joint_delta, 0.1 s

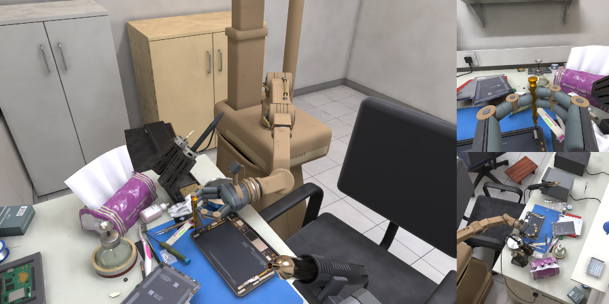R joints 35 83 34 94 -73 52, 403 -473 844, -5 -100 1, -100 5 0, 2, tips 0 -7 107, 10 9 110, -10 9 110. Torso joints 274. Camera 892 -659 1337, -73 40 -55, 49 87 0

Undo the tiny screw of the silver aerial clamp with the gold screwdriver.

R500507492500501498498t500516483i500488493m500488494
